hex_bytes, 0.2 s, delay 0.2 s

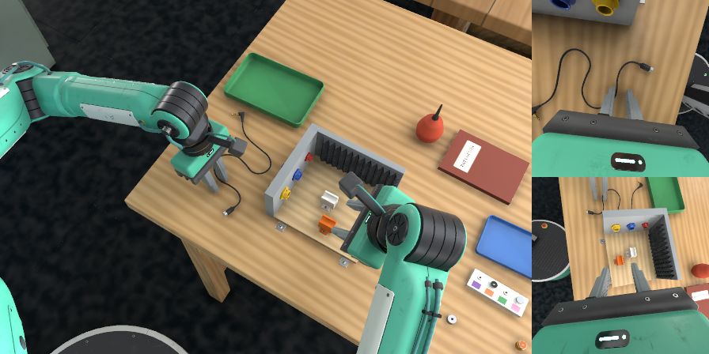R 114 742 302, -31 83 45, 52 -25 82, 40. L -116 867 438, 19 97 -13, -58 1 -81, 20. Camera 883, -2 89 46, 100 2 0

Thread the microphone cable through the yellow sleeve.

801800801800800800A2C86180376B7FD828854BA2
